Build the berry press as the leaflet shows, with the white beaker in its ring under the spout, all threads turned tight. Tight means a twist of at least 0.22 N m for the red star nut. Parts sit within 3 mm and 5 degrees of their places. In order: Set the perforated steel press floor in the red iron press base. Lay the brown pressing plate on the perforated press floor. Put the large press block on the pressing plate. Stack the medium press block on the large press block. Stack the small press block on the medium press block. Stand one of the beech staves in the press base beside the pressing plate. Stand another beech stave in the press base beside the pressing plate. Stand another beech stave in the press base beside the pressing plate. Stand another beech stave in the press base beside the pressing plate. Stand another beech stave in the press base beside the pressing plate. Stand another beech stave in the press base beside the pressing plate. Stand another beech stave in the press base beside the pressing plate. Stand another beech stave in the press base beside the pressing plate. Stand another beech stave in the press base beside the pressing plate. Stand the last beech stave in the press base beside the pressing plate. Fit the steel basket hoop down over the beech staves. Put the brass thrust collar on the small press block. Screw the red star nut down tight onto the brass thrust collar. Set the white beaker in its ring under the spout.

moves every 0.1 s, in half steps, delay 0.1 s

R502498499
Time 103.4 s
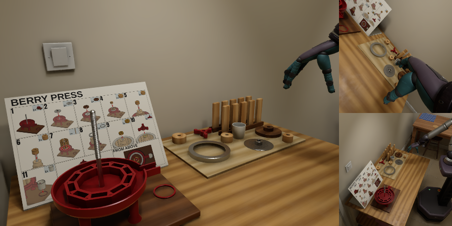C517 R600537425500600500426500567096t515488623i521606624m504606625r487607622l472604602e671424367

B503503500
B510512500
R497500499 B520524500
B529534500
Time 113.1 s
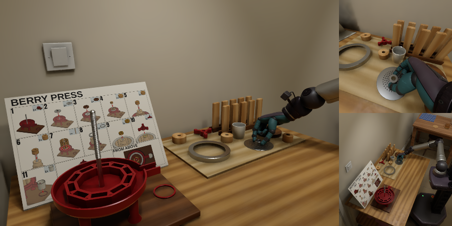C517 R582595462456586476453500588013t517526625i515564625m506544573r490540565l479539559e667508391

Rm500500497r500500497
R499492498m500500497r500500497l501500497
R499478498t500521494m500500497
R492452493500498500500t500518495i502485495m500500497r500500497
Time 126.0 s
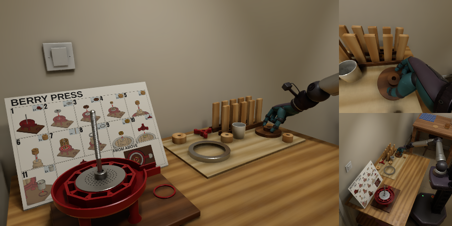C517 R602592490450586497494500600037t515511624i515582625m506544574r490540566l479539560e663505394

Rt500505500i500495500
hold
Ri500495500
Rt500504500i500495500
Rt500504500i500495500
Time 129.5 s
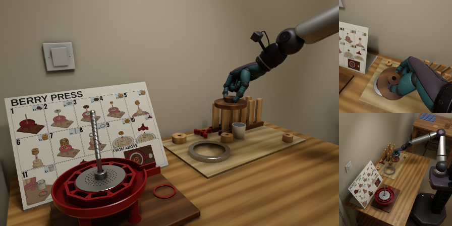C517 R541544439458587474449500586020t515521624i515568625m507545563r490543556l478542551e644462383

R404458416498480501500
R404458416501478502500
R403460417501478502500
R403460419500480500500
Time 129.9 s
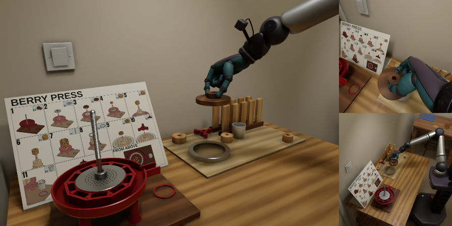C517 R526538427460587470439500580020t515521624i515568625m507545563r490543556l478542551e634457383

R403460417500480500500
R403462417500480500500
R404464416500478500500e440492508
R404466416498478501500
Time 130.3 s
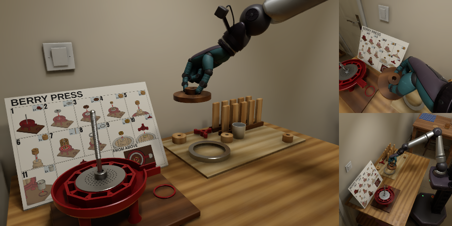C517 R509532412465587465430500571020t515521624i515568625m507545563r490543556l478542551e623453383

R403466417501478502500
R402468415501478502500
R402468415500478500500
R402470415500478500500
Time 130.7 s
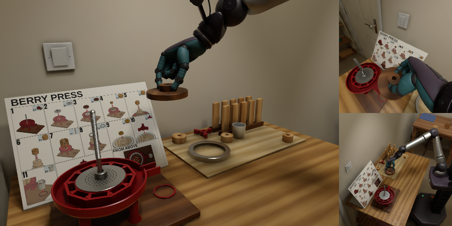C517 R489525395471587460420500560020t515521624i515568625m507545563r490543556l478542551e610453384

R402472415500478500500
R403474417501478502500e415520511
R405478418501478502500
R409484421498476501500
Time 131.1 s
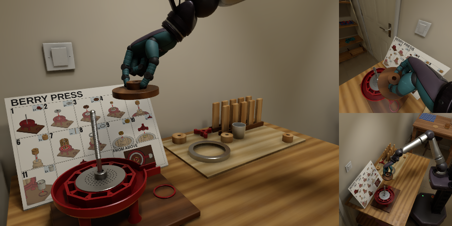C517 R474522382476587456413501549020t515521624i515568625m507545563r490543556l478542551e595455386

R420492431500480500500
R435500444500484500500
R459510464501490502500
R479514479
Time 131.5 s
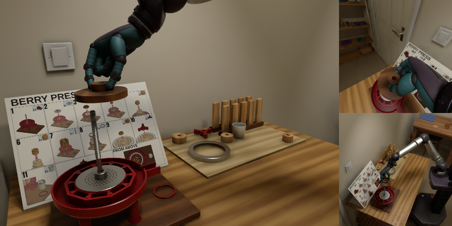C517 R459521370482587454407501538020t515521624i515568625m507545563r490543556l478542551e582460386

R494512492
R501506497
hold
hold
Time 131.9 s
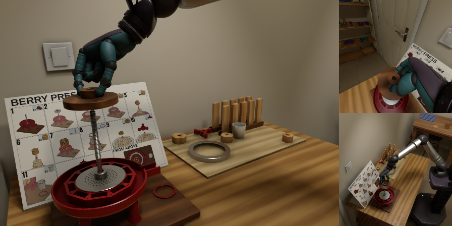C517 R458523369482587453407500537020t515521624i515568625m507545563r490543556l478542551e581461386

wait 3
R504496500
R505496502
hold
R504498500
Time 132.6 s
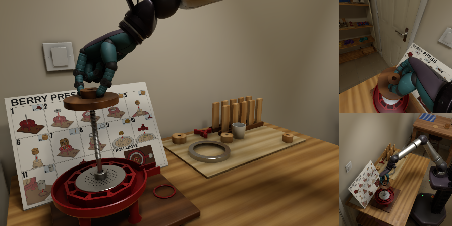C517 R458523369481587454407500537020t515521624i515568625m507545563r490543556l478542551e581461386

hold
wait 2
R502506499503500501500
R502516499
R501524497503500501500
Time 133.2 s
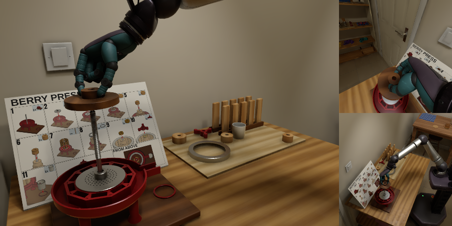C517 R458524369481587454407500537020t515521624i515568625m507545563r490543556l478542551e581461386

R502530499
R502540499
R503552501
R502566499
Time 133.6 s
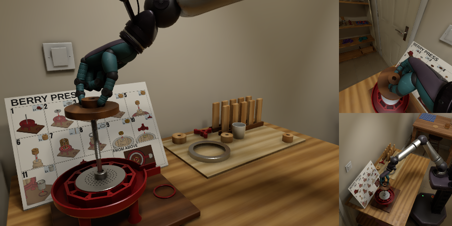C517 R458530369481587455407499538020t515521624i515568625m507545563r490543556l478542551e579462387

R503574501
R503578501
R504580500e477534517
R504580498e476536515
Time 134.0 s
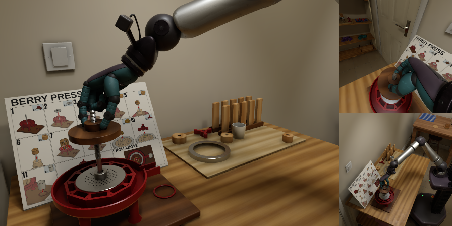C517 R458545369481587455407499537020t515521624i515568625m507545563r490543556l478542551e576467390

R504576500e475534513
R504564500e478530510
R503550501e484524508
R503536501e486518504
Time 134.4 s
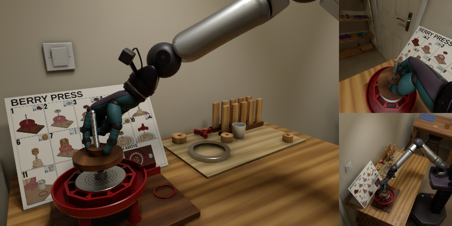C517 R458557369481587455407499537020t515521624i515568625m507545563r490543556l478542551e572473392

R504524500e490512502
R504512498e495508503
hold
R503500501
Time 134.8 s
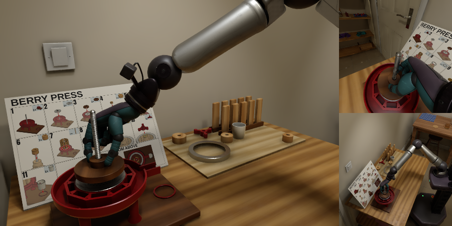C517 R458561369481587455407499537020t515521624i515568625m507545563r490543556l478542551e571474392

hold
hold
R503498501t500509498i502491498
Rt500501500i500500501
R503486501t500498500i500502500
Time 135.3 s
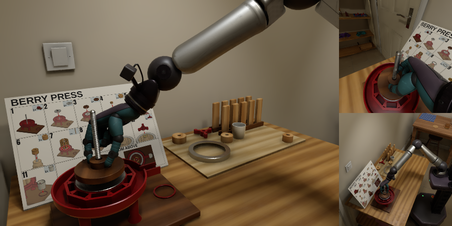C517 R458561369481587455407499537021t515521624i515569625m507545563r490543556l478542551e571474392

R505472502t500496500i499504500
R512464521t500490500i500511499m500499503r500499502l500499501
R522464543500504500500t500481500i500521500m500499507r500496503l501498505
R533464573500510500500t500485500i501517500m500498507r500499505l500499503
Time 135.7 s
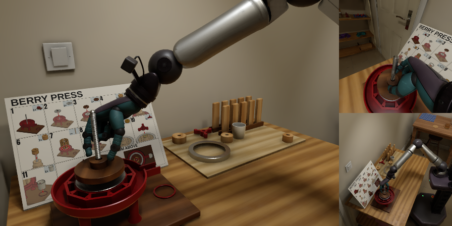C517 R459557372481587455408499538036t515511625i514581625m507544566r490542557l478541552e575473393

R544462592500514500500t500491500m500499507r500499503l501498505
R551462606500516500500t500498500m499500505r500501505l500499504
R554464612500518500500r500499505
R554468614500520500500l501499502
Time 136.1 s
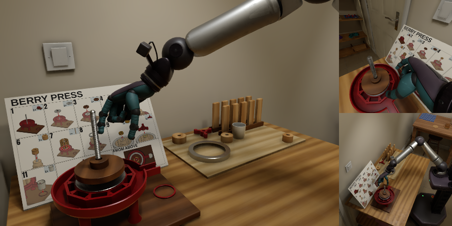C517 R467550390477587457412499547050t515502625i515591625m506543573r490541563l478539558e586471396

R556472613500520500500m500500501r500500502l501500502
R556476613500522500500r500500501e557504518
R554480614500522500500r500500501e554508517
R555486615500522500500
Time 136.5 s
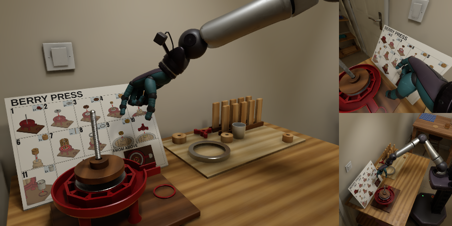C517 R476546410471587461419499558050t515502625i515591625m506543574r490540566l479539560e596471399

R556488613498522501500
R557492615500522500500
R557498615500522500500
R555504615500522500500
